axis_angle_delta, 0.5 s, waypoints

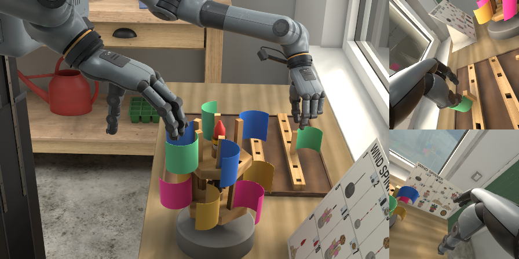R 466 -294 379, 22 1 -98, 97 6 22, 96, tips 17 -13 122, 29 106 123, 6 107 125, -18 107 121. L 608 327 125, 2 -6 -100, -67 74 -6, 11, tips 16 -27 124, 25 -66 125, 6 -44 75, -13 -40 66. Base. Camera 828 -1047 812, -31 83 -47, 93 36 2

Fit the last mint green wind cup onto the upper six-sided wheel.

right position: 0.0 0.0 0.0; thumb: 0.0 0.0 0.0; index: 0.0 0.0 0.0; middle: 0.0 0.0 0.0; ring: 0.0 0.0 0.0
left position: -0.7 -0.3 -2.3; rotation: 0.19 0.97 0.13 0.5; gripper: 1.1; thumb: 0.0 0.0 0.0; index: 0.0 0.1 0.0; middle: 0.0 0.0 0.0; ring: 0.0 0.0 -0.1
base: 0.0 0.0 0.0
